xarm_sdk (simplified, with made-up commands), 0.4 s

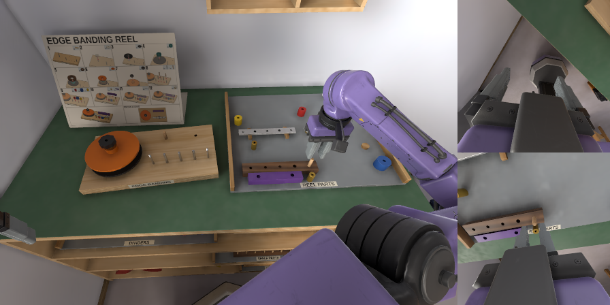R 308 -443 898, 0 0 -100, -49 -87 0, 25. L 428 276 950, 0 0 -100, 0 -100 0, 94. Base. Head -31 52. Camera 114 -39 1383, 52 -32 -79, -52 -85 0
right.set_servo_cartesian([308.0, -443.3, 898.5, -179.9, 0.0, -29.1])
right.set_gripper_position(226)
left.set_servo_cartesian([428.3, 276.5, 950.3, -180.0, 0.0, 0.0])
left.set_gripper_position(850)
base.move(0.0, 0.0, 0.0)
head.move(-31.3, 52.2)

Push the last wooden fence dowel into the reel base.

right.set_servo_cartesian([307.6, -445.0, 890.8, -180.2, 0.0, -29.1])
left.set_servo_cartesian([428.3, 276.6, 950.2, -180.0, -0.1, 0.0])
head.move(-31.5, 52.2)
